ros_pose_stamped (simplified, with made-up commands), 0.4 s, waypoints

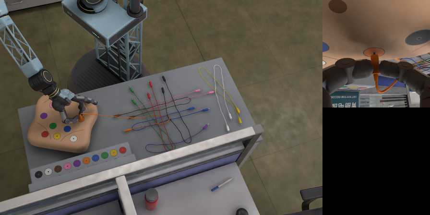R 518 383 106, -20 58 -79, -97 -22 9, 6, tips 0 -17 157, 30 96 175, 0 13 161, -30 95 176. Base. Camera 952 1186 1811, -39 -28 -88, -67 74 6
pose: {position: {x: 0.5176, y: 0.3827, z: 0.1055}, orientation: {x: -0.729, y: 0.602, z: 0.278, w: 0.172}}
gripper: {position: 0.0064}
thumb: {thumb_x: 0.0000, thumb_y: -0.0166, thumb_z: 0.1572}
index: {index_x: 0.0303, index_y: 0.0959, index_z: 0.1751}
middle: {middle_x: 0.0000, middle_y: 0.0132, middle_z: 0.1611}
ring: {ring_x: -0.0303, ring_y: 0.0952, ring_z: 0.1762}
base: {forward: 0.0000, left: 0.0000, turn_left: 0.000}

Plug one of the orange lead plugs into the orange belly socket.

pose: {position: {x: 0.5178, y: 0.3828, z: 0.1048}, orientation: {x: -0.730, y: 0.601, z: 0.278, w: 0.172}}
gripper: {position: 0.0126}
thumb: {thumb_x: 0.0000, thumb_y: -0.0193, thumb_z: 0.1572}
index: {index_x: 0.0303, index_y: 0.0930, index_z: 0.1764}
middle: {middle_x: 0.0000, middle_y: 0.0161, middle_z: 0.1606}
ring: {ring_x: -0.0303, ring_y: 0.0947, ring_z: 0.1765}
